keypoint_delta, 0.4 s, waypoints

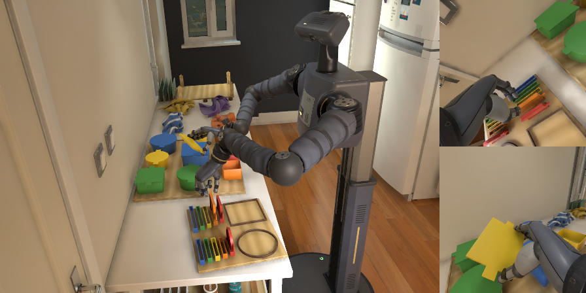R -150 741 1493, -72 63 -30, -60 -34 72, 96, tips 14 -11 123, 21 107 124, 4 104 126, -13 98 122, -28 101 104. L -75 752 1136, 15 99 0, 98 -14 13, 19, tips 15 -30 125, 24 -64 126, 6 -64 125, -10 -42 65, -21 -39 59. Base. Camera 894, -2 45 89, 100 5 0

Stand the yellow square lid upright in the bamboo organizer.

R499500501496497506507504493t502545501i497469506m499485501r506497500l500500500 L445478543544475554529497546t500505500i500495500m500494500r500501500l500500499 B500500500
